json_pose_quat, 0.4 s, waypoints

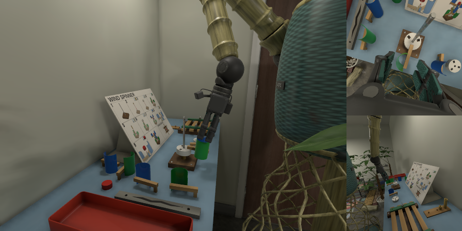R 451 59 137, 29 0 -96, -10 -99 -3, 58. Base. Camera 474 652 344, 16 -96 -23, -99 -16 0
{"arm": {"position": [0.451, 0.059, 0.137], "rotation": [0.010, -0.988, 0.051, -0.147], "gripper": 0.058}, "base": [0.000, 0.000, 0.000]}

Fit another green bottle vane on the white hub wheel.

{"arm": {"position": [0.454, 0.059, 0.138]}, "base": [-0.002, 0.000, -0.003]}
